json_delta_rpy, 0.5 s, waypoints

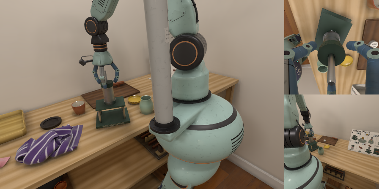R 346 134 1012, 1 0 -100, 72 -69 1, 71, tips 0 -43 146, 38 22 146, -38 22 146. Base. Camera -321 527 1300, 66 -61 -44, -70 -71 -7

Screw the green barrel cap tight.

{"arm": {"position": {"x": 0.1, "y": 0.0, "z": 0.2}, "rotation": {"roll": -0.5, "pitch": 0.3, "yaw": 60.7}, "grip": 0.51, "thumb": {"thumb_x": 0.0, "thumb_y": -0.2, "thumb_z": 0.0}, "index": {"index_x": -0.6, "index_y": -0.1, "index_z": 0.0}, "middle": {"middle_x": -0.3, "middle_y": 0.2, "middle_z": 0.0}}, "base": {"forward": 0.4, "left": -0.4, "turn_left": 0.0}}
